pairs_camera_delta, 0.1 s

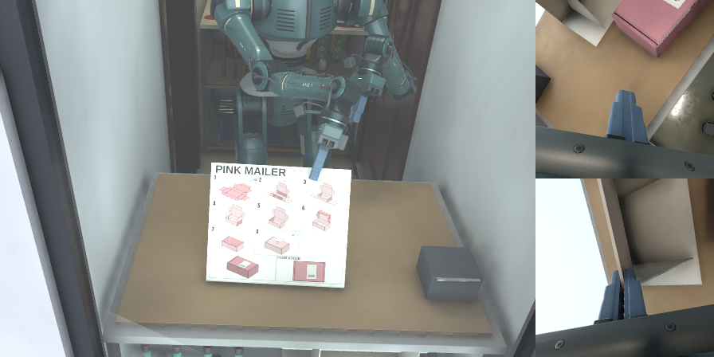R 109 -8 1288, -34 94 5, 0 -5 100, 3. L 246 -170 1529, -30 95 4, -37 -15 91, 0. Base. Camera 1769, 4 -82 -57

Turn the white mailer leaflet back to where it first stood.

R: position x=-2 y=+0 z=+0 rotation rx=-0.2 ry=-0.2 rz=+0.2 grip=-2 | L: position x=+0 y=+0 z=+0 | base forward=+0 left=+0 turn_left=+0.0
